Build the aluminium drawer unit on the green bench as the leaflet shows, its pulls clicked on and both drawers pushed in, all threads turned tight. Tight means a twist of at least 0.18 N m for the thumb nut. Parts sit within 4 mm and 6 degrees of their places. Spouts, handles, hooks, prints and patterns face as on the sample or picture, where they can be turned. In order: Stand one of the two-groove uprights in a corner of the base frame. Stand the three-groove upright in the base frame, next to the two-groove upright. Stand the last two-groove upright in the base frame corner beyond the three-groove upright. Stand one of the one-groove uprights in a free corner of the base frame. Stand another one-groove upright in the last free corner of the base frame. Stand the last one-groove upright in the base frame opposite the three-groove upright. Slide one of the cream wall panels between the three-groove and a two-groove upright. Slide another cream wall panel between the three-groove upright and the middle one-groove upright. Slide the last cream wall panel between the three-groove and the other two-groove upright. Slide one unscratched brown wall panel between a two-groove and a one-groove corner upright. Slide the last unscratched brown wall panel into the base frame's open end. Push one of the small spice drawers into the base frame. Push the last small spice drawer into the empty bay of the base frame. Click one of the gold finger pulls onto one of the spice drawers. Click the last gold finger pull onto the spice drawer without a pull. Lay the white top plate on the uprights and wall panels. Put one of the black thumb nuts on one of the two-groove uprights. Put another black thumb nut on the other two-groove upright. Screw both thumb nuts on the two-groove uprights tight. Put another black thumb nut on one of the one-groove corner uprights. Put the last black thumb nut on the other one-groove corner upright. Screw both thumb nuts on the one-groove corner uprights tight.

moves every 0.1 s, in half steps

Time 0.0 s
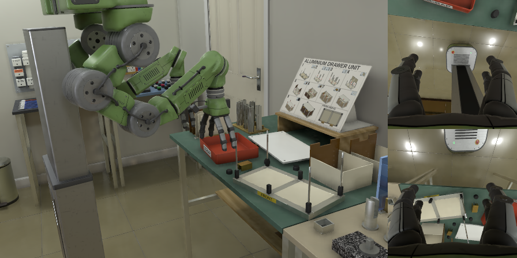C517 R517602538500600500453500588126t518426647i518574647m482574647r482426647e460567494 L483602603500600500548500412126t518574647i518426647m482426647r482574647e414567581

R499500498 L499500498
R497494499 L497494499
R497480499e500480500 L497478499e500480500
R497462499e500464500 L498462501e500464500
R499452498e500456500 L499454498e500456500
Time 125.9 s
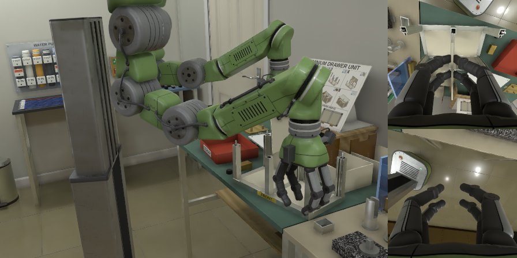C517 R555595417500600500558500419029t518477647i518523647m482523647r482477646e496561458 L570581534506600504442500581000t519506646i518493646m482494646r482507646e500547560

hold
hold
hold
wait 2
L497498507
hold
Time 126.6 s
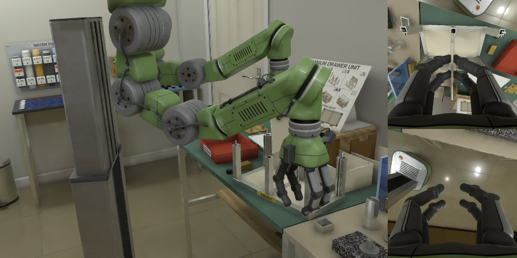C517 R555595417500600500558500419029t518477647i518523647m482523647r482477646e496561458 L570581535506600504442500581000t519506646i518493646m482494646r482507646e500547560

hold
hold
L497502502500502500500
L495506503497504499500
L495512503t500468478m500544464r500457463
L498512504e498504501
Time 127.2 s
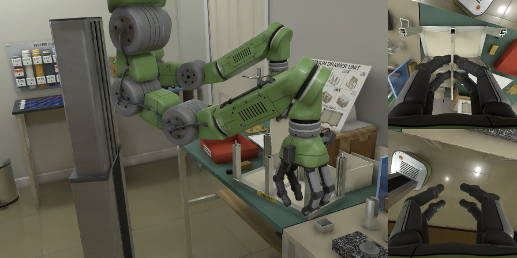C517 R555595417500600500558500419029t518477647i518523647m482523647r482477646e496561458 L569583535506600503443501582000t519506646i518493646m482494646r482507645e499549561

L496510501e499500498
L494506499502500499500e497502499
L492506498e497504499
L494504499498500501500
L498504504496500505500
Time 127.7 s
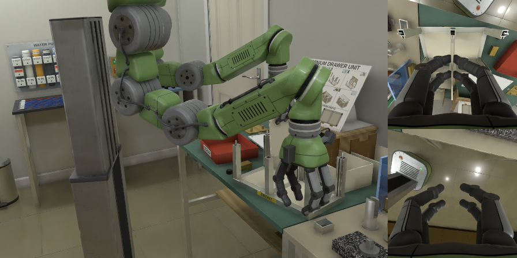C517 R555595417500600500558500419029t518477647i518523647m482523647r482477646e496561458 L569585534505600503443500582000t519506646i518493646m482494646r482506645e498549561

L503502508496500505500
L507502510494500506500
L508502509494500506500
hold
hold
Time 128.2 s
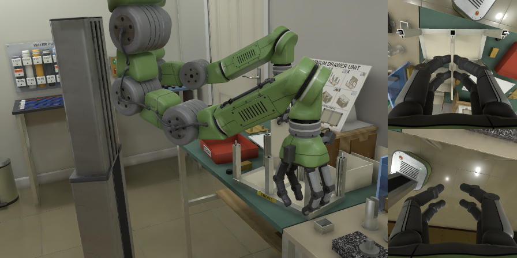C517 R555595417500600500558500419029t518477647i518523647m482523647r482477646e496561458 L570586536500600499443501582000t519506646i518493646m482494646r482506645e502548562

L497498502
hold
hold
L498506504e500498500
L499516503e498502501
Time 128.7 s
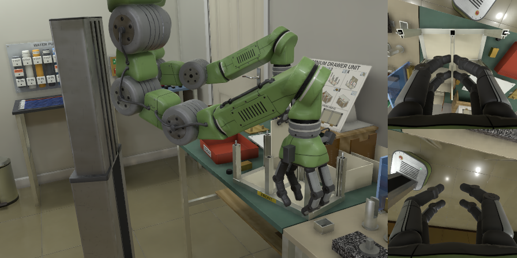C517 R555595417500600500558500419029t518477647i518523647m482523647r482477646e496561458 L570587536500600500443501582000t519506646i518493646m482494646r482506645e501548562

L499534503e498512501
L499554503501500502500e498524501
L498574504
L497586502
L497590502
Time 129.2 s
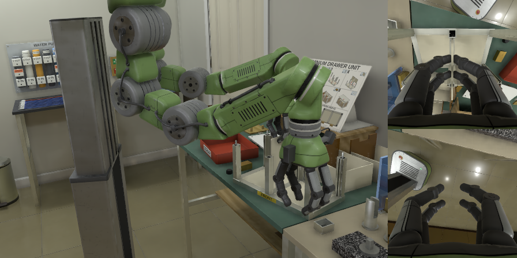C517 R555595417500600500558500419029t518477647i518523647m482523647r482477646e496561458 L571605536499600500443499582000t519506646i518493646m482494646r482506645e500556562

L497584502
L499566503
L497546502
L497524502
L497510502
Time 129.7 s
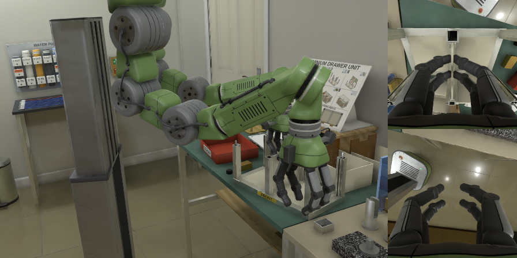C517 R555595417500600500558500419029t518477647i518523647m482523647r482477646e496561458 L571618536499600500443500582000t519506646i518493646m482494646r482506645e499564563

hold
L497504502
L498504501502500499500
hold
hold
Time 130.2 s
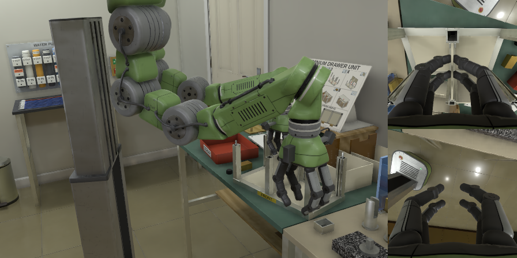C517 R555595417500600500558500419029t518477647i518523647m482523647r482477646e496561458 L571618536500600500443500582000t519506646i518493646m482494646r482506645e499564562

L498502504t500475485i500537474m500536476r500465475
L496500505t500491496i500515493m500514494r500486493
L498498504t500501500i500500501m500500501r500500501
L498496504t500501500i500499500m500499500r500501500
L497486502t500501499i500499499m500499499r500501499
L498474504t500501499i500498499m500498499r500501499
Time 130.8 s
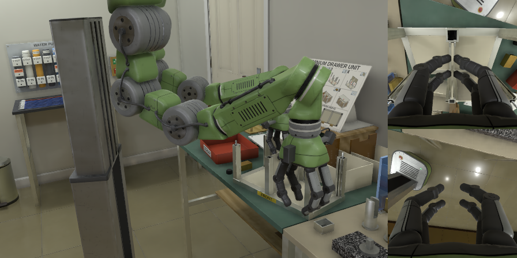C517 R555595417500600500558500419029t518477647i518523647m482523647r482477646e496561458 L571616536500600501443500582002t519509646i518490646m482491647r482510646e499564563

L502462513t500505499i500495499m500494499r500505499
L507458529t500508500i500492500m500491500r500508500
L517466554i500494501m500493501r500506501
L528476580500502500500
L533486606500504500500m500499500
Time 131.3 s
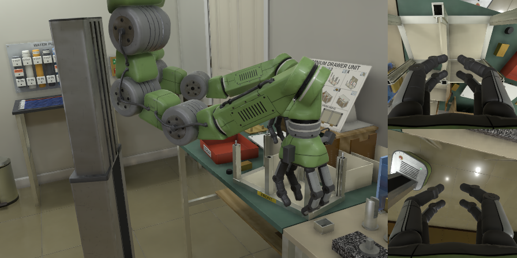C517 R555595417500600500558500419029t518477647i518523647m482523647r482477646e496561458 L575608549500600500444500583018t519517646i518483647m482483647r482517647e501560566

L532492623500504500500
L526496632500504500500
L520496634500504500500
L511498635502504499500
L504498635502504499500
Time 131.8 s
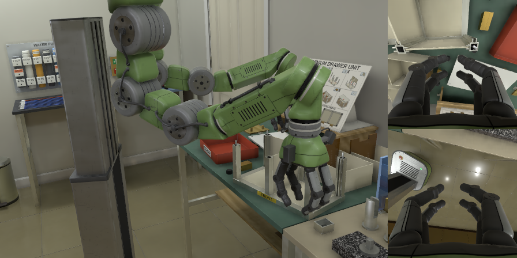C517 R555595417500600500558500419029t518477647i518523647m482523647r482477646e496561458 L582607583500600500447500585018t519517646i518483647m482483647r482517647e505558577

L495500636502504499500e508488548
L488502636503504501500e505486547
L480502634503504501500e501488548
L473504632500504500500e499492549
L465502630502504499500e495494549
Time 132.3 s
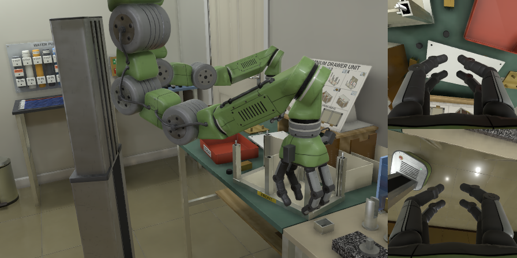C517 R555595417500600500558500419029t518477647i518523647m482523647r482477646e496561458 L578608614500600499450500587018t519517646i518483647m482483647r482517647e506555589

L456502628502504499500e492494549
L449502624502504499500e489494548
Re502502499 L443502623502504499500e489490548
L435502619503504501500
L430502615501504502500
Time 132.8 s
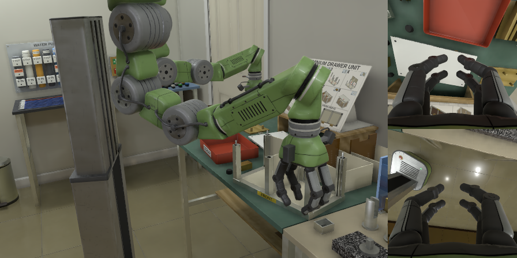C517 R555595417500600500558500419029t518477647i518523647m482523647r482477646e496561458 L564609649500600500454500589018t519517646i518483647m482483647r482517647e502553602

L424502609501504502500
L417502606
L411502601502504499500
L405502595502504499500
L400502592503504501500
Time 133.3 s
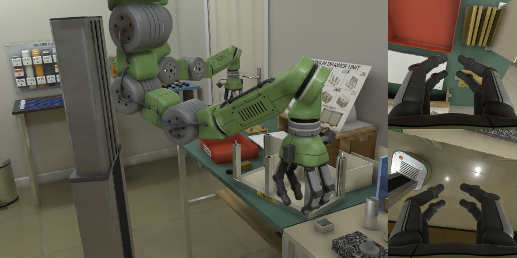C517 R555595418500600500558500419029t518477647i518523647m482523647r482477646e496561458 L542610676501600500457501590018t519517646i518483647m482483647r482517647e496551614

L396502585501504502500
L391502578
L389502572503504501500
L396504563
L408506550500502500500
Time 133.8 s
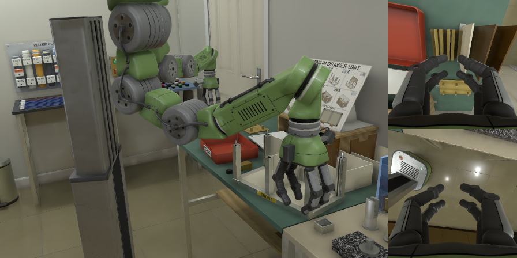C517 R555595418500600500558500419029t518477647i518523647m482523647r482477646e496561458 L517611694500600500459500591018t519517646i518483647m482483647r482517647e486550623

L431506534500502500500
L456504520
L478504507
L491498501
hold
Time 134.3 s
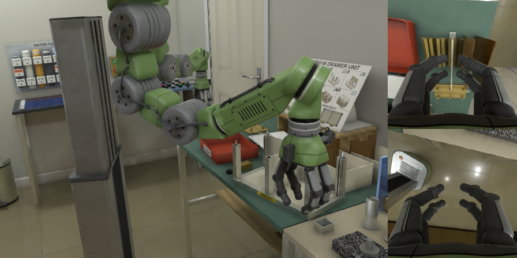C517 R555595418500600500558500419029t518477647i518523647m482523647r482477646e496561458 L507612700501600500460500592018t519517646i518483647m482483647r482517647e482549627

hold
L499498498
hold
L499498498
L499498496
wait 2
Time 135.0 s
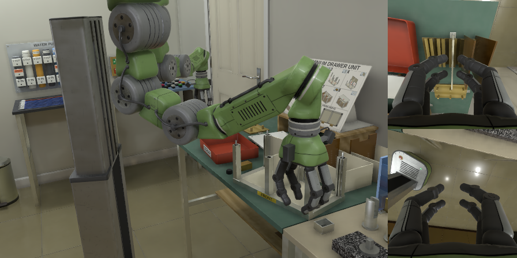C517 R555595418500600500558500419029t518477647i518523647m482523647r482477646e496561458 L507612699500600500460500592018t519517646i518483647m482483647r482517647e482550626

hold
L497502499
L497510499
L497518499
L499522498
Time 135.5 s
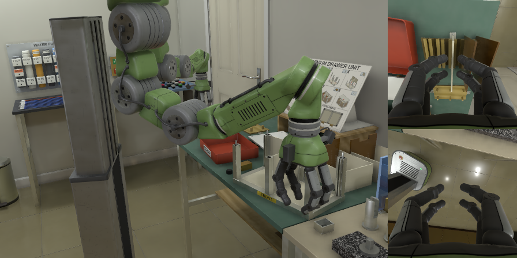C517 R555595418500600500558500419029t518477647i518523647m482523647r482477646e496561458 L507615699500600500460500592018t519517646i518483647m482483647r482517647e482550626

L500524500
L500522500t500498501i500504500m500503500r500497500
L499516498t500496501i500506500m500505500r500495500
L498508497t500496500i500506500m500505500r500495500
L498504497t500494500i500506500m500505500r500495500
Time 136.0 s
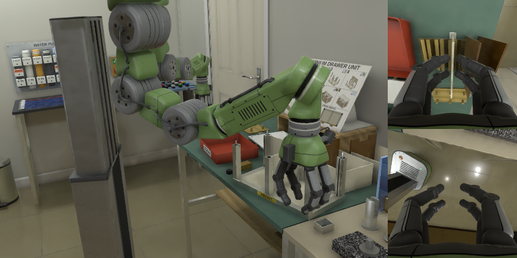C517 R555595418500600500558500419029t518477647i518523647m482523647r482477646e496561458 L507620700500600500460500592010t519514647i518488647m482487647r482513647e482552627

Lt500494500i500506500m500505500r500495500
L497500499t500495500i500506500m500505500r500495500
L497500499t500494500m500505500r500495500
L499502498t500498499i500503498m500501499r500498499
Lt500486492i500522488m500520489r500480489
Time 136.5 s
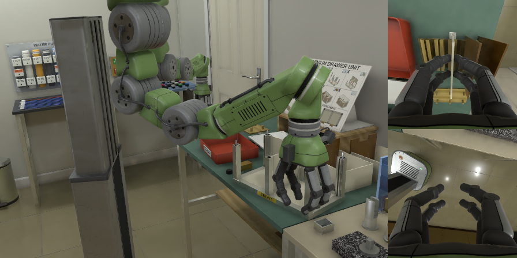C517 R555595418500600500558500419029t518477647i518523647m482523647r482477646e496561458 L507620700500600500460500592000t519508647i518492647m482491647r482508647e482553627

Lt500474483i500538473m500536475r500464475
L497498499t500466476i500547460m500545463r500456463
L497486499i500546461m500544464
L497474499t500468477r500457464
L499460498m500543465
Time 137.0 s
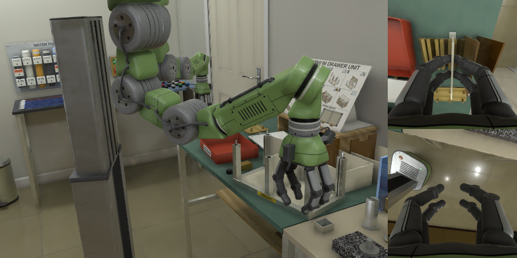C517 R555595418500600500558500419029t518477647i518523647m482523647r482477646e496561458 L507617700500600500460500592000t519506646i518494646m482493645r482506646e482552626

L499452496500502500500
L507452496
L519462492500504500500
L544472483500510500500
L568478471500514500500
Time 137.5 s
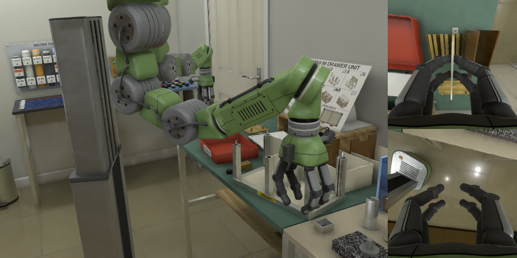C517 R555595418500600500558500419029t518477647i518523647m482523647r482477646e496561458 L513608697500600500465500594000t519506646i518493646m482493645r482506646e484548626

L593480459500520500500
L608476449499524498500
L616474439499526498500
L614474433499526498500
L608476427498526497500
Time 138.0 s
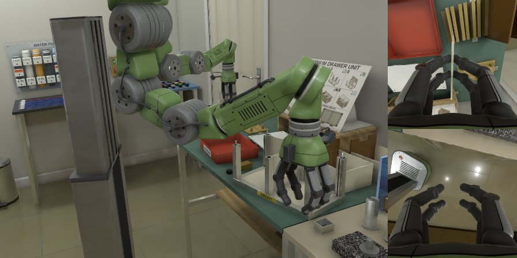C517 R555595418500600500558500419029t518477647i518523647m482523647r482477646e496561458 L542603683500600500486500599000t519506646i518493646m482493645r482506646e496546621

L604476422498526497500
L601474417499526498500
L598474412499524498500
L593474406498524497500
L588476402498526497500
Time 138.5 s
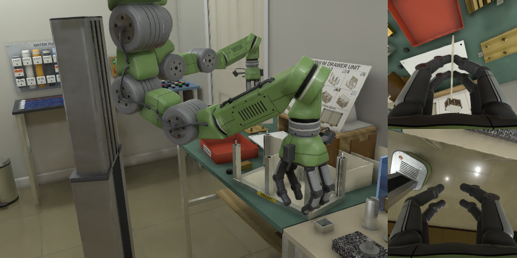C517 R555595418500600500558500419029t518477647i518523647m482523647r482477646e496561458 L568597660501600498509502600000t519506646i518493646m482493645r482506646e507543613

L583474398498526497500
L577474392499526498500
L570474390499526498500
L565476386498526497500
L559476383498524497500
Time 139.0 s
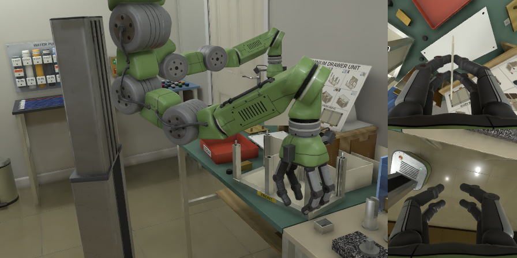C517 R555595417500600500558500419029t518477647i518523647m482523647r482477646e496561458 L587591632502600497532502595000t519506646i518493646m482493645r482506646e516540602

L555476381499524498500
L548476378499526498500
L541476375498526497500
L533476374498524497500
L528474373498524497500
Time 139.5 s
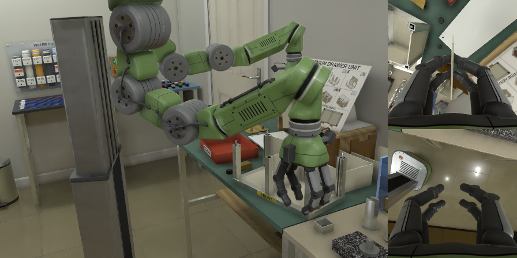C517 R555595417500600500558500419029t518477647i518523647m482523647r482477646e496561459 L599585600503600496552502585000t519506646i518493646m482493645r482506646e522538588

L521474370499526498500
L515476369499526498500
L508478369498524497500
L504476370498524497500
L496476370498524497500
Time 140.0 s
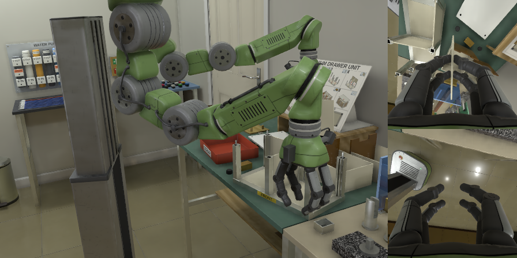C517 R555595417500600500558500419029t518477647i518523647m482523647r482477646e496561459 L602579565504600495570501572000t519506646i518493646m482493645r482506646e525536574

L489480372499524498500
L484494387499522498500
L485504406499518498500
L488514436499514498500
L491516462499508498500
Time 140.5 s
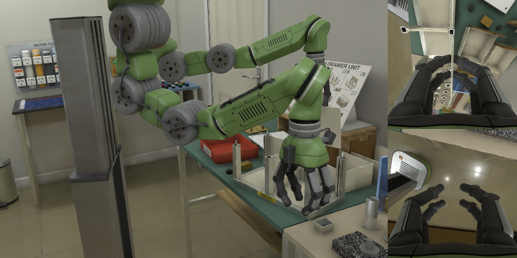C517 R555595417500600500558500419029t518477647i518523647m482523647r482477646e496561459 L600580541504600495581500559000t519506646i518493646m482493645r482506645e524536562

L494512485
hold
hold
hold
hold
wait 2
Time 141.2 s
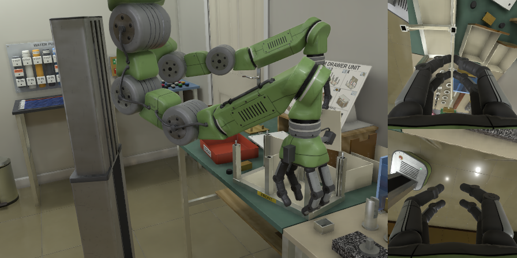C517 R555595417500600500558500419029t518477647i518523647m482523647r482477646e496561458 L599581539504600495581500559000t519506646i518493646m482493645r482506645e524537561

L496498505
L494498506
hold
hold
hold
L501502504497502502500
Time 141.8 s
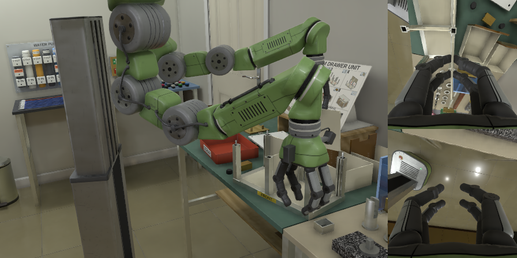C517 R555595417500600500558500419029t518477647i518523647m482523647r482477646e496561459 L599581540504600495581500559000t519506646i518493646m482493645r482506645e523538561

L499506506496502505500
L499510506
L498510504498500501500
L496508505
L493506507
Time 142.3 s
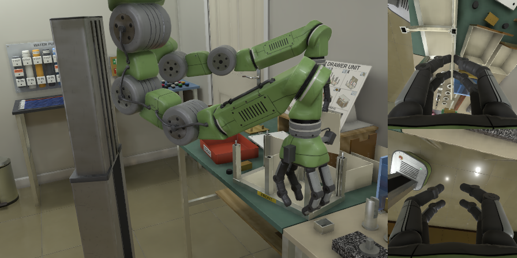C517 R555595417500600500558500419029t518477647i518523647m482523647r482477646e496561459 L599584540501600493581503558000t519506646i518493646m482493645r482506645e525538562

L493504507
L493504504
L498504501504500502500
L502504496506500506500
L504502492506500506500
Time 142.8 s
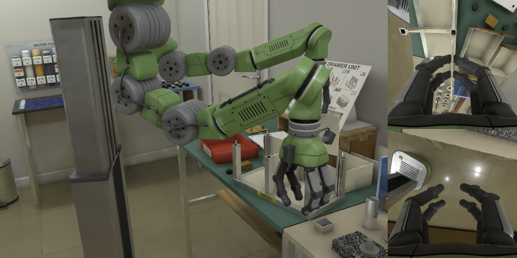C517 R555595417500600500558500419029t518477647i518523647m482523647r482477646e496561458 L599585541500600495581503558000t519506646i518493646m482493645r482506645e525538561

L504502492507500503500
Le509472492
L497502499t500469478i500546460r500458466
Le503478498
L497496502500500500500
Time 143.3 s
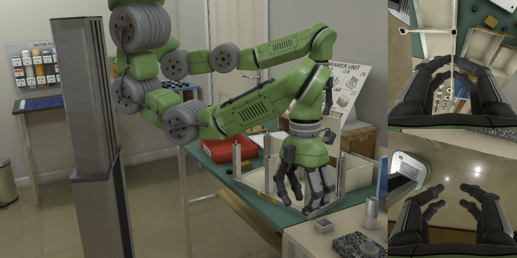C517 R555595417500600500558500419029t518477647i518523647m482523647r482477646e496561459 L600586539498600498581503558000t519506646i518494646m482493645r482506645e527535560

hold
L497498502
L497500502
L498506501
L498516501
